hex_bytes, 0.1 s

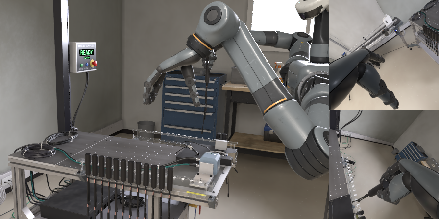R 230 147 1747, -2 100 0, -34 -1 94, 17, tips 16 29 123, 25 63 124, 6 62 124, -14 42 56. L 26 156 834, 0 100 0, 97 0 -23, 96, tips 17 13 122, 29 -106 123, 6 -107 125, -18 -107 121. Base. Camera 570, 1 21 98, 100 -3 0

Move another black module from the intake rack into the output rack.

71A8998767F97FD8FDF99800800800800800800800800800800800800800800800800800800000800800800800800800800800800800800800800800800
